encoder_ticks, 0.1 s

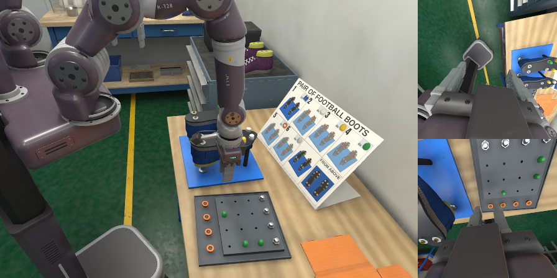R joints 40 40 30 103 6 7 -11, 317 -403 148, 1 1 -100, -57 -82 -1, 29. L joints -9 9 8 121 0 42 44, 371 137 391, 0 0 -100, 57 -82 0, 94. Torso joints 890. Base. Camera -140 -749 724, 58 53 -62, 69 -72 3
2506,2505,2389,3214,2111,2130,1925,29,1944,2153,2139,3420,2050,2528,2548,94,890,0,0,2048

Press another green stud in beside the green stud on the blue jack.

2576,2573,2419,3155,2121,2090,1846,29,1943,2152,2139,3421,2048,2527,2549,94,890,0,0,2048
